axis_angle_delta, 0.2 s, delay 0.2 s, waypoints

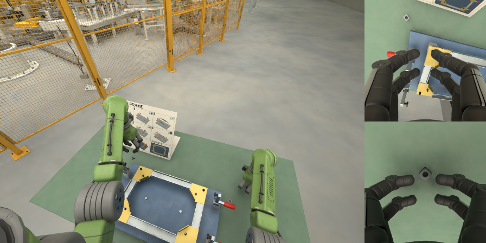R 464 -310 882, 0 0 -100, -80 60 0, 29, tips 18 -23 131, 18 23 131, -18 22 131, -18 -23 130. L 522 274 1076, -1 0 -100, -5 -100 0, 17, tips 18 17 146, 18 -17 146, -18 -16 146, -18 17 146. Base. Camera 115 5 1670, 71 5 -70, 6 -100 0

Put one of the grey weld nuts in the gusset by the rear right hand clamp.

right position: 0.1 0.2 -1.9; rotation: 0.25 0.08 0.97 0.4; gripper: 2.9; thumb: 0.0 0.0 0.0; index: 0.0 0.0 0.0; middle: 0.0 0.0 0.0; ring: 0.0 0.0 0.0
left position: 0.0 0.0 0.0; thumb: 0.0 0.1 0.0; index: 0.0 -0.1 0.0; middle: 0.0 -0.1 0.0; ring: 0.0 0.0 0.0
base: 0.0 0.0 0.0
